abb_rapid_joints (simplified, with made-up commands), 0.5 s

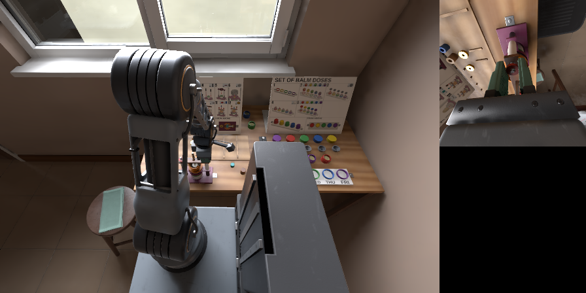R joints 99 20 134 0 26 80, 7 -317 899, 0 0 -100, -1 100 0, 21. Torso joints 529. Base. Head -89 54. Camera -59 94 1547, 1 -58 -81, -100 -2 0
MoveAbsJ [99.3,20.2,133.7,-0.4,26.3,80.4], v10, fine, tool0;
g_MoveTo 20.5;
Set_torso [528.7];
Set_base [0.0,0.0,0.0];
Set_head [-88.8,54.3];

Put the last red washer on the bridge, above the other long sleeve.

MoveAbsJ [99.4,22.3,133.7,-0.4,24.2,80.4], v30, fine, tool0;
g_MoveTo 10.8;
